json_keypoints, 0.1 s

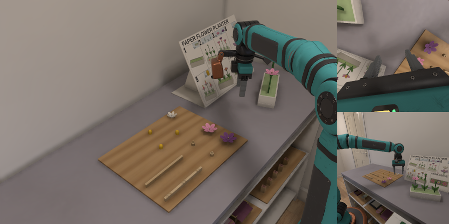R 644 -163 144, -1 -1 -100, -88 48 0, 64. Camera -219 568 819, 73 -36 -58, -45 -89 -1
{"arm": {"points": [644.5, -162.6, 264.3, 680.7, -183.6, 144.2, 607.2, -143.1, 144.4]}}

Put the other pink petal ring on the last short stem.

{"arm": {"points": [630.5, -93.2, 245.1, 665.1, -116.3, 125.0, 595.4, -69.6, 125.3]}}
